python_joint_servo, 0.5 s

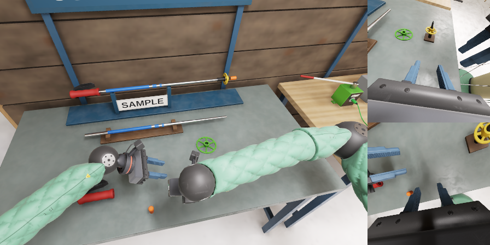R joints 93 1 -86 116 -107 92 106, 509 287 127, 32 15 -93, 16 -98 -11, 42. L joints 50 90 -53 126 -48 48 -58, 585 365 116, 22 -79 -57, -96 -26 -1, 43. Torso joints 542. Base. Camera 217 292 783, 67 1 -74, 5 -100 3
right.servo_j([1.627, 0.025, -1.502, 2.026, -1.861, 1.599, 1.849])
right.gripper.move(0.042)
left.servo_j([0.867, 1.577, -0.932, 2.195, -0.846, 0.837, -1.014])
left.gripper.move(0.043)
torso.move(0.542)
base.move(0.000, 0.000, 0.000)

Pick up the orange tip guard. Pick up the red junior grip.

right.servo_j([1.645, -0.107, -1.619, 2.051, -2.105, 1.437, 1.574])
left.servo_j([0.906, 1.776, -1.003, 2.108, -0.806, 1.037, -1.194])
torso.move(0.545)
